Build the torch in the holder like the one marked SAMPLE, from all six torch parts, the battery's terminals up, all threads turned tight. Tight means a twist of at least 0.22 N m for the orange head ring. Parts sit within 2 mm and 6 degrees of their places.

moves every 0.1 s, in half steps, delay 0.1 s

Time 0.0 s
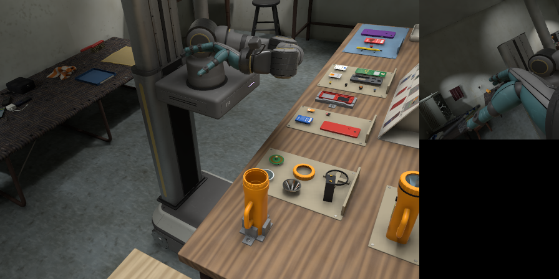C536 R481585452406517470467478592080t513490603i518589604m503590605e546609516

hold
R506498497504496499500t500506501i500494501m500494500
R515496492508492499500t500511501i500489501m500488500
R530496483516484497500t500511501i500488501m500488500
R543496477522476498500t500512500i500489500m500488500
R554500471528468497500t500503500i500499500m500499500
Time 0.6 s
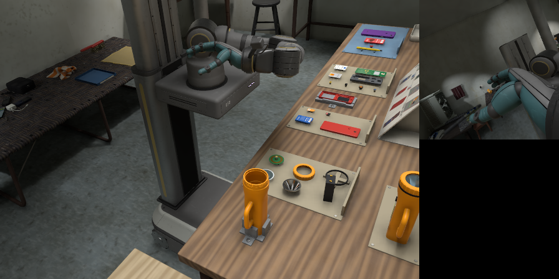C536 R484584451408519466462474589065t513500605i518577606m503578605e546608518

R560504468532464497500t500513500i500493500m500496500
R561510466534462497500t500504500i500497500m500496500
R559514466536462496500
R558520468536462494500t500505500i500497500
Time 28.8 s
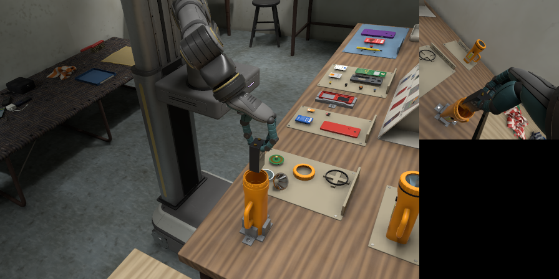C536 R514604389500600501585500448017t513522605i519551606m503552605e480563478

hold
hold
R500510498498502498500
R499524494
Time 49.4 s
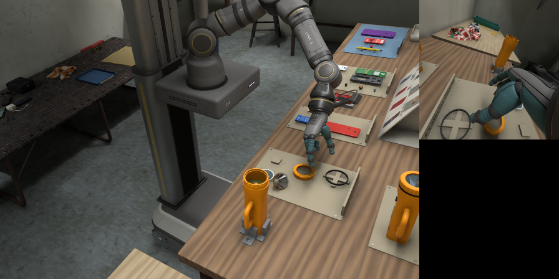C536 R561649428522589461417497444046t513499604i513579605m505536562e543574527

R537546530494524491500
R521526517497514494500
R509512509
hold
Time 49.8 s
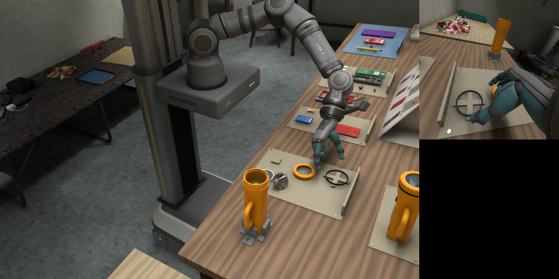C536 R567656432521587456410500456046t513499604i513579605m505536562e546581528

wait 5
R499498496
hold
hold
R498500498
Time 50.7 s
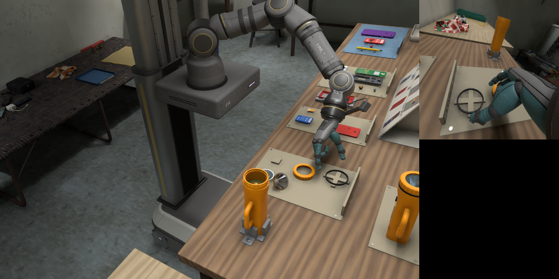C536 R567656432522587456410500456046t513499604i513579605m505536562e546581528

hold
hold
R504512489
R511524478500502500500
R513536469
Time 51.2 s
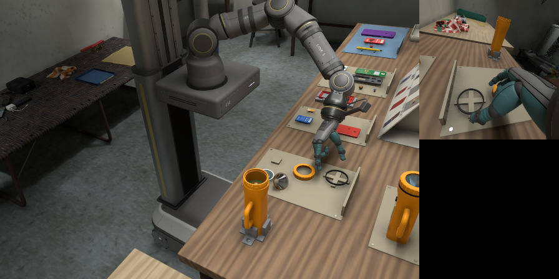C536 R568658431521587455410500457046t513499604i513579605m505536562e546582527

R515538467
R510534476
R507528483
hold
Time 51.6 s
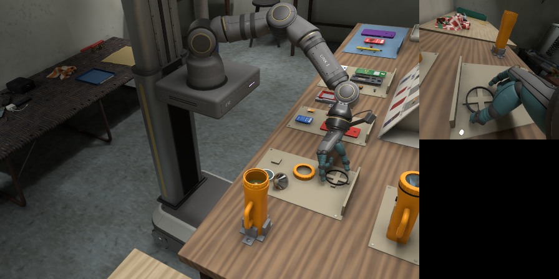C536 R570663427521587455410500457046t513499604i513579605m505536562e547588521

hold
hold
Rt500503500i500497500
Rt500509500i500491500
Rt500504500i500498500
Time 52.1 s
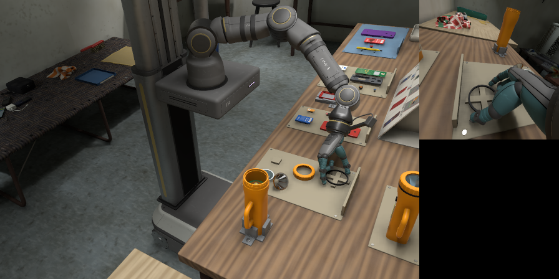C536 R570664427521587455410500457042t513502604i513576605m505536562e547589521

Rt500506500i500495500m500500499
Rt500505500i500495500m500500497
hold
Rt500505500i500494500m500500497
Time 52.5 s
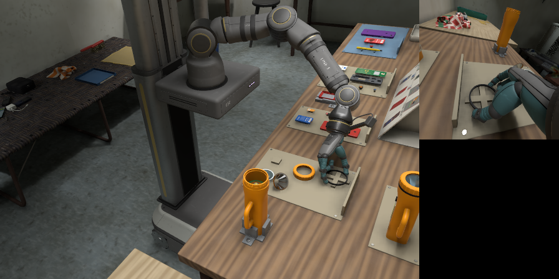C536 R570664427521587455410500457037t513505604i513573605m505537559e547589521

Rt500506500m500500497
hold
Ri501494500m500500498
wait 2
R498490500
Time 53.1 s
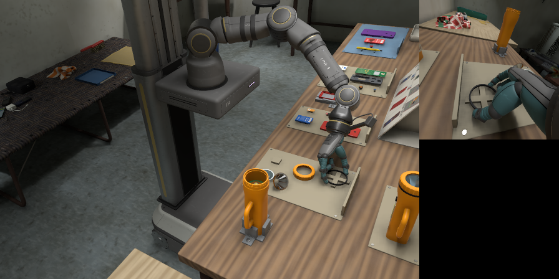C536 R570664427521587455410500457037t512505604i513573605m505537556e547589521

R498478498
R491456493
R480438487500498500500
R459418474500496500500
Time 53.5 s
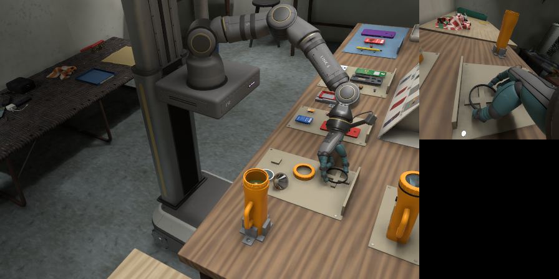C536 R570660426521587455410500457037t512505604i513573605m505537556e546585521

R444404465500492500500
R432394454500492500500
R425390451500492500500
R421390450500492500500
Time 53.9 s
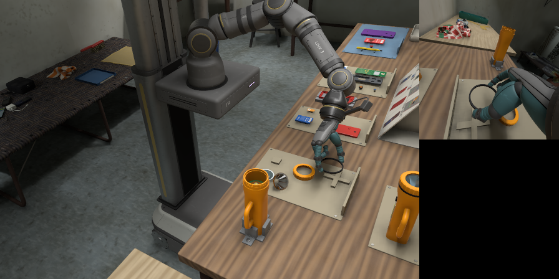C536 R561645421523587456411500454037t512505604i513573605m505537556e542573521

R419392448500492500500
R414398445500490500500t502506500i500494500
R408408442500490500500
R400424435500490500500
